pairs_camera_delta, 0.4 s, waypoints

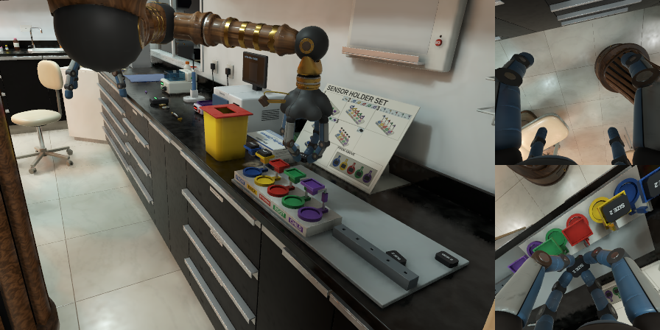R 149 -31 968, -1 91 42, 73 -28 62, 24, tips 0 -20 178, 28 0 178, 0 23 179, -27 0 179. L -494 -253 1179, -4 92 39, 89 20 -40, 195, tips 0 110 179, 110 0 179, 0 -110 179, -110 0 179. Base. Camera 506, 4 -92 -39

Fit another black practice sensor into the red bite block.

R: position x=-37 y=-18 z=-12 rotation rx=-0.4 ry=+11.2 rz=+5.3 grip=-15 thumb thumb_x=+0 thumb_y=+10 thumb_z=-5 index index_x=-14 index_y=+0 index_z=-6 middle middle_x=+0 middle_y=-14 middle_z=-7 ring ring_x=+14 ring_y=-2 ring_z=-7 | L: position x=+0 y=+0 z=+0 rotation rx=+0.1 ry=+0.0 rz=-0.1 | base forward=+0 left=+0 turn_left=+0.0
